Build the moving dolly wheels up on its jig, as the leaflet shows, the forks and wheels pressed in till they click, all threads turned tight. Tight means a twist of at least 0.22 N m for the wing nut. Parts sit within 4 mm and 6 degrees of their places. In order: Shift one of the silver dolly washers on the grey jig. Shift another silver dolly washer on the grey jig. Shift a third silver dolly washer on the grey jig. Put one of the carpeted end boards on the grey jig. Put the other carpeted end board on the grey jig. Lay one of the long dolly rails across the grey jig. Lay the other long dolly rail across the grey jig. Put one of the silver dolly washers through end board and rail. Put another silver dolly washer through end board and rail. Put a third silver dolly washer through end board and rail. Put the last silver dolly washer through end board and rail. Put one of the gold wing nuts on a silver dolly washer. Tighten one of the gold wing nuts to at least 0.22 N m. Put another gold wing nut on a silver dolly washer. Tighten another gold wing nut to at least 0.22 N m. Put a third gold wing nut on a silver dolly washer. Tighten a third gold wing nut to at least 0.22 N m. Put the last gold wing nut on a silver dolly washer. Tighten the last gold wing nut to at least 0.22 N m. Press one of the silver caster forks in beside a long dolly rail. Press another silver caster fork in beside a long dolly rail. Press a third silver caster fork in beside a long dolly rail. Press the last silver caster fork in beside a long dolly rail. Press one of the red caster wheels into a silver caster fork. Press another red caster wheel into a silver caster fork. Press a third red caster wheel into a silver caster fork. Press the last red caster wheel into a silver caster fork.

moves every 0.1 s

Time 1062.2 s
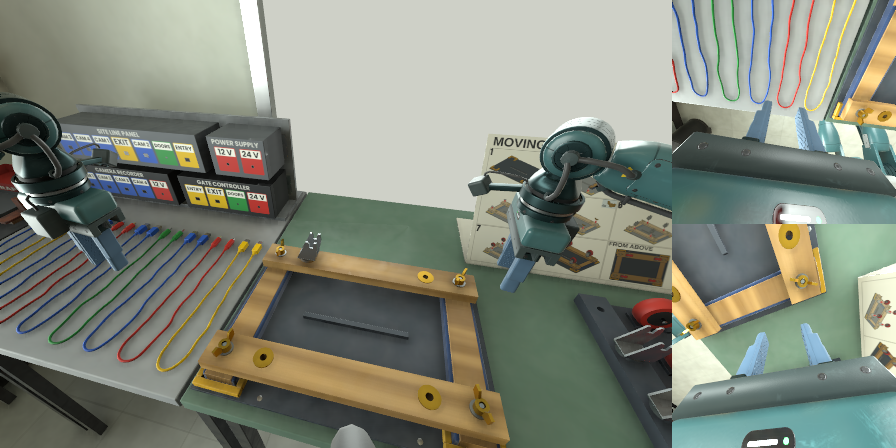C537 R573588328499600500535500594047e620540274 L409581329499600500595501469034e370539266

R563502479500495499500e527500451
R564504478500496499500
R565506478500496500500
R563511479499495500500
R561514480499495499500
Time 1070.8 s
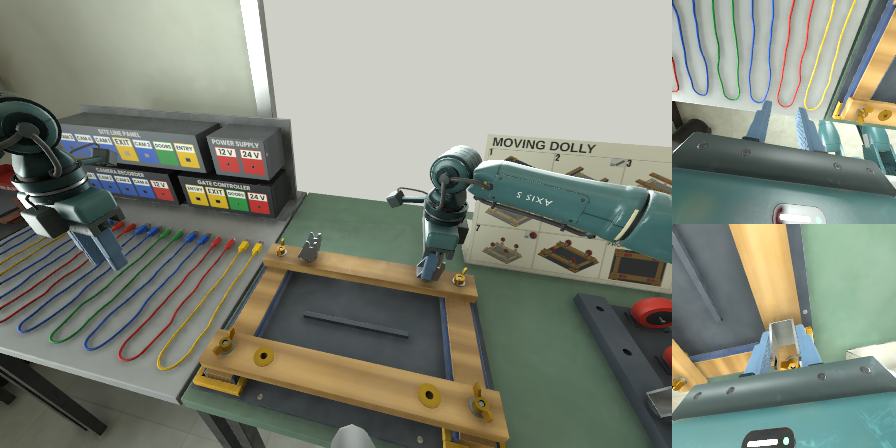C537 R545604348499600500524500597033e599547296 L409581329499600501595501469034e371539267

R500522500
R500510500
R500500500
R500496500
R500493500
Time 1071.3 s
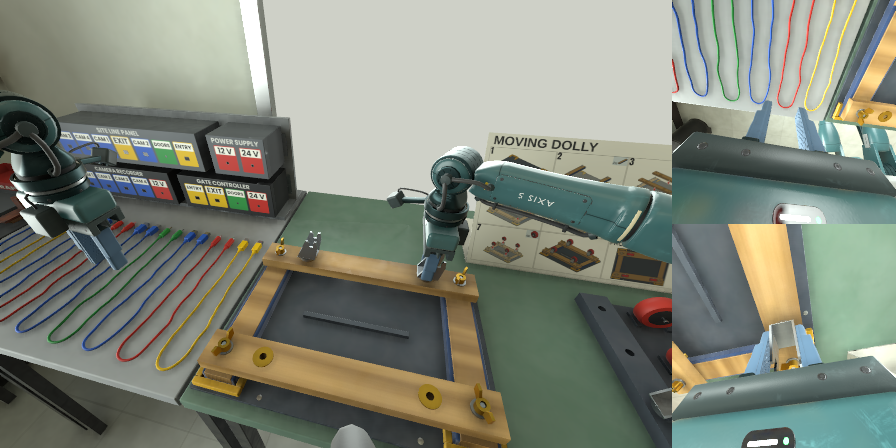C537 R545604347499600500524500597033e599546295 L409581329499600500595501469034e370539266

hold
hold
hold
hold
R500499500500500500500
hold
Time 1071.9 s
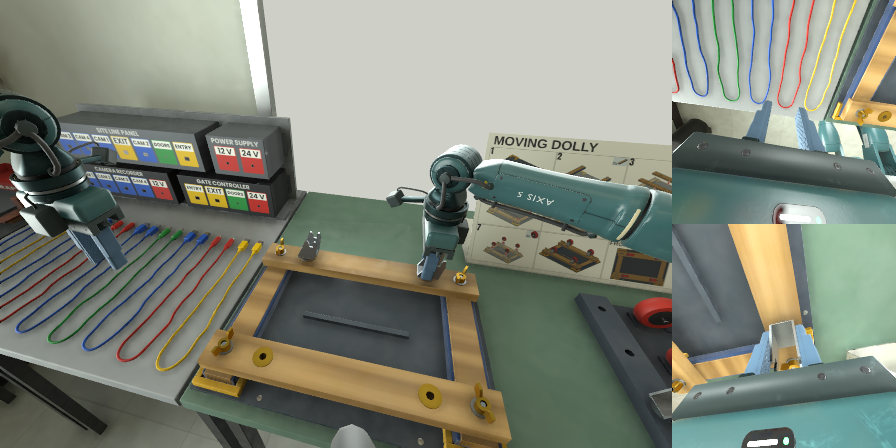C537 R545604347500600500524500597033e599546295 L409581329499600500595501469034e370538266

hold
R500497499
hold
R500497499500500499514
hold
R500500499
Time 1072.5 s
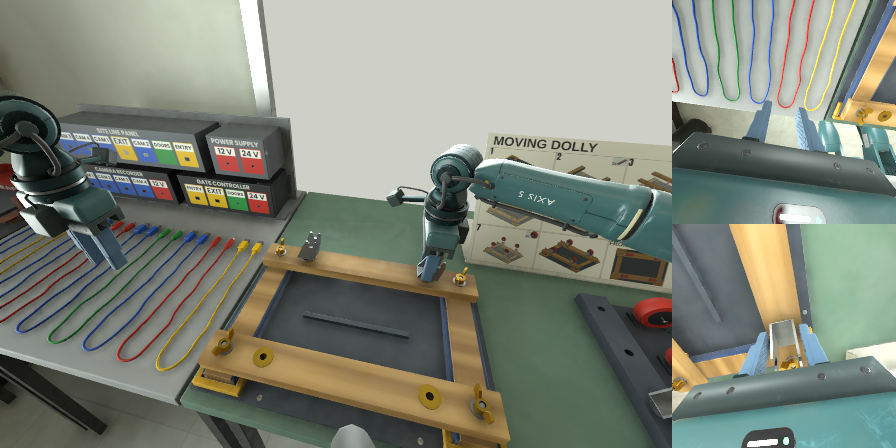C537 R545603348500600501524499597047e599546295 L409581329499600500595501469034e371539266

hold
R500498500
R500485500499500501500
R501473500
R503470499
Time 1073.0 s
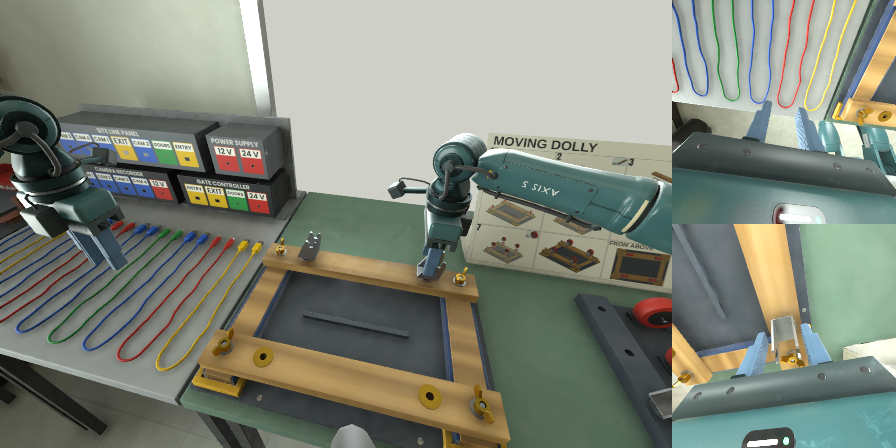C537 R545598348499600500524501597047e599544295 L409581329499600500595501469034e370539266

R509472493
R522476482500500499500
R537480471
R547487463
R551493459
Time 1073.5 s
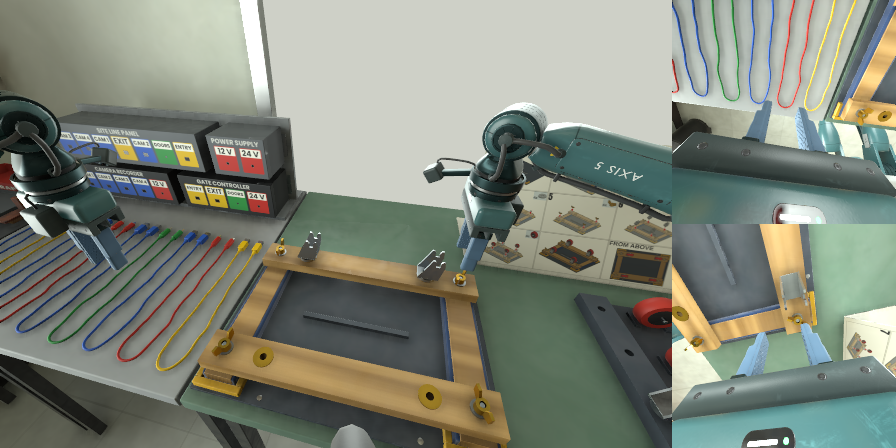C537 R559586337499600500524500597047e612539284 L409581329499600500595501469034e370539266

R553498457
R554501456
R555504456499500499500
R554506457
R553509458
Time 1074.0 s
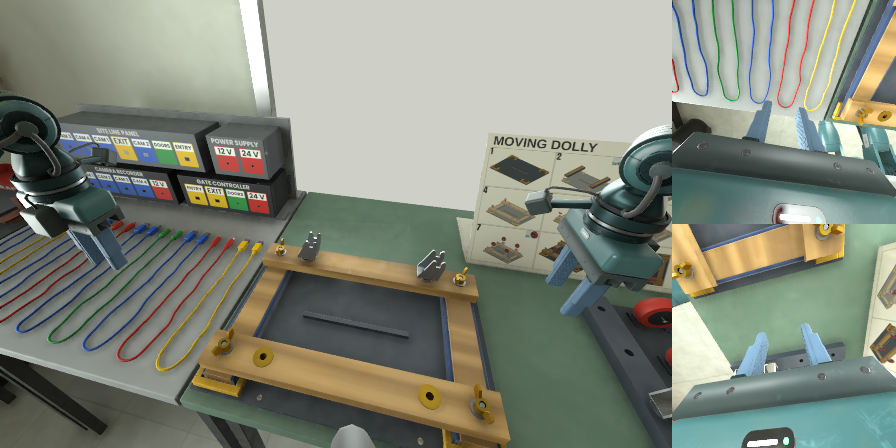C537 R586586314500600500524500597047e630541254 L409581329499600500595501469034e370539266

R553511458
R553514459
R549517461
R542520466
R532519475500500499500e497502464
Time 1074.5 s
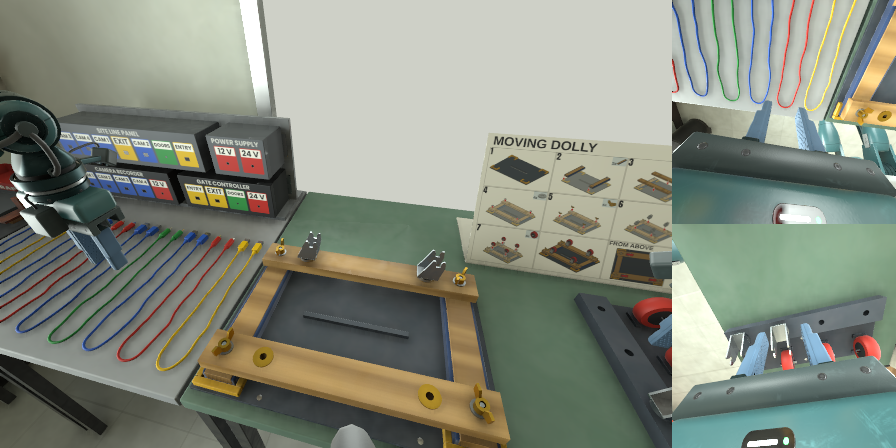C537 R612594293500600499524501597047e633542222 L409581329499600500595501469034e370539266

R520515484
R510510492
hold
hold
hold
